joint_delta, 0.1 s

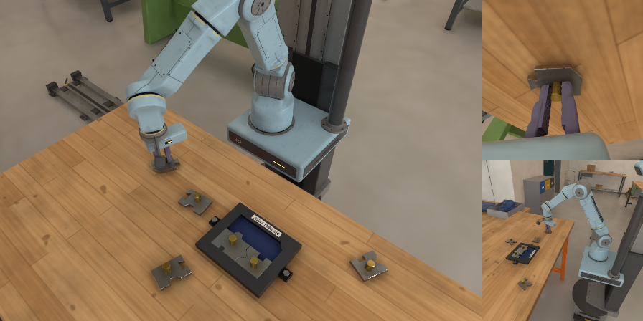R joints -21 27 -32 109 3 58 74, 522 -23 26, -1 0 -100, 94 -34 -1, 15. Torso joints 404. Base. Camera 886 582 714, -52 -46 -72, -65 76 -1

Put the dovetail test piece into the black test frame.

R496491498495488514498485 B500500500
